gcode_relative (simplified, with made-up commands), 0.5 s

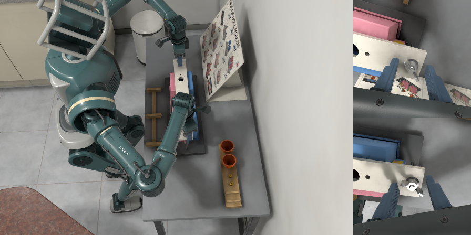R 361 -262 166, 1 0 -100, 20 -98 0, 46. L 429 121 166, 0 1 -100, 14 99 1, 46. Base. Camera 215 -969 1378, 9 54 -84, 97 -24 -5

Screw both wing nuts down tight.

T1 G91 G1 X0.1 Y0.1 Z-0.5 A0.0 B0.0 C0.0 S6.4
T2 G91 G1 X0.0 Y0.0 Z0.0 A0.0 B0.0 C0.0 S5.8
